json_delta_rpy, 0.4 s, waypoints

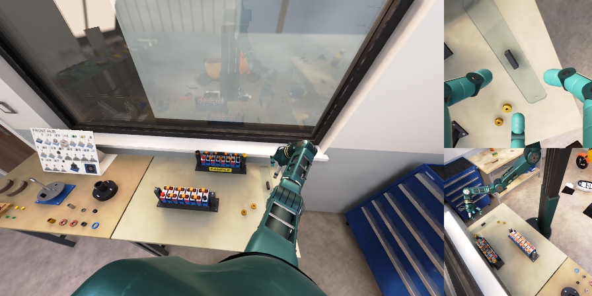R 664 60 1032, 0 0 -100, -49 -87 0, 70, tips 0 -43 153, 37 22 152, -37 22 153. Base. Head 34 46. Camera 96 46 1701, 57 39 -72, 56 -83 0

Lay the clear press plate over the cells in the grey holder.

{"arm": {"position": {"x": 0.2, "y": -0.1, "z": -104.7}, "thumb": {"thumb_x": 0.0, "thumb_y": -0.1, "thumb_z": 0.0}, "middle": {"middle_x": -0.1, "middle_y": 0.0, "middle_z": -0.1}}, "base": {"forward": 0.2, "left": 0.0, "turn_left": 0.0}}
